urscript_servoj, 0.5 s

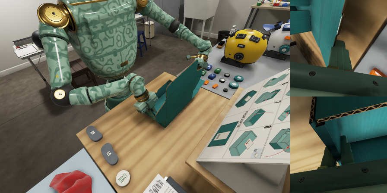R joints 45 31 -69 103 48 -86 97, 488 -110 44, 47 11 -88, 4 99 14, 9. L joints 35 49 -41 78 121 -69 21, 502 270 63, 20 -70 -69, 2 70 -71, 0. Torso joints 343. Base. Camera 769 -422 591, -53 49 -69, 72 69 -7
servoj([0.7808, 0.5446, -1.2038, 1.8015, 0.8440, -1.5007, 1.6844]) # right
rq_move(233) # right
servoj([0.6057, 0.8604, -0.7166, 1.3603, 2.1170, -1.2107, 0.3599]) # left
rq_move(255) # left
set_torso([0.343])
set_base([0.000, 0.000, 0.0000])

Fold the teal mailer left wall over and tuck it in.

servoj([0.7982, 0.4807, -1.2268, 1.7742, 0.8522, -1.6520, 1.7299]) # right
rq_move(240) # right
servoj([0.5597, 0.9639, -0.7498, 1.7434, 1.7189, -0.9268, 0.7046]) # left
rq_move(209) # left
set_base([0.000, 0.000, -0.0002])
